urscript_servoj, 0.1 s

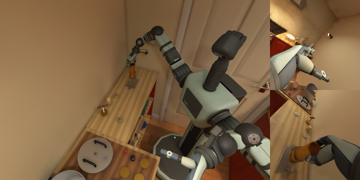R joints 156 47 -81 86 -68 -31 -58, 277 -598 213, 0 1 -100, 95 32 0, 39, tips 14 14 104, 18 67 105, 4 63 105, -10 57 102. L joints 157 65 78 119 75 30 56, 501 309 632, 90 -44 1, -44 -90 4, 81, tips 13 10 103, 18 -89 104, 3 -89 105, -11 -90 102. Torso joints 823. Base. Camera 610 388 1078, -23 -62 -75, -94 35 0
servoj([2.7258, 0.8193, -1.4144, 1.5015, -1.1841, -0.5326, -1.0181]) # right
rq_move(133) # right
set_thumb([0.014, 0.014, 0.104]) # right
set_index([0.018, 0.067, 0.105]) # right
set_middle([0.004, 0.063, 0.105]) # right
set_ring([-0.010, 0.057, 0.102]) # right
servoj([2.7346, 1.1424, 1.3686, 2.0738, 1.3032, 0.5187, 0.9780]) # left
rq_move(0) # left
set_thumb([0.013, 0.010, 0.103]) # left
set_index([0.018, -0.089, 0.104]) # left
set_middle([0.003, -0.089, 0.105]) # left
set_ring([-0.011, -0.090, 0.102]) # left
set_torso([0.823])
set_base([0.000, 0.000, 0.0000])

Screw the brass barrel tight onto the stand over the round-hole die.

servoj([2.7276, 0.8166, -1.4168, 1.5010, -1.1865, -0.5351, -1.0153]) # right
rq_move(181) # right
set_thumb([0.018, 0.055, 0.087]) # right
set_index([0.017, 0.038, 0.097]) # right
set_middle([0.004, 0.048, 0.100]) # right
set_ring([-0.011, 0.057, 0.102]) # right
servoj([2.7348, 1.1439, 1.3687, 2.0747, 1.3030, 0.5186, 0.9773]) # left
set_base([0.000, 0.000, 0.0002])
